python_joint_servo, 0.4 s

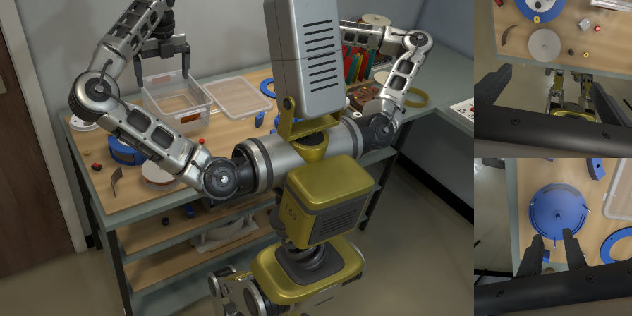R joints 137 53 -125 108 -64 87 -68, 404 -257 1005, 0 0 -100, 91 41 0, 28. L joints 142 47 -104 95 127 -111 51, 369 230 1159, 0 0 -100, 1 -100 0, 110. Torso joints 333. Base. Camera -514 495 1705, 65 -37 -66, -44 -89 7
right.servo_j([2.387, 0.927, -2.175, 1.880, -1.110, 1.524, -1.194])
right.gripper.move(0.028)
left.servo_j([2.473, 0.814, -1.820, 1.655, 2.225, -1.934, 0.891])
left.gripper.move(0.110)
torso.move(0.333)
base.move(0.000, 0.000, 0.000)

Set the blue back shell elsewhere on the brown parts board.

right.servo_j([2.190, 0.969, -2.159, 1.883, -1.263, 1.420, -0.690])
left.servo_j([2.472, 0.814, -1.821, 1.656, 2.225, -1.934, 0.891])
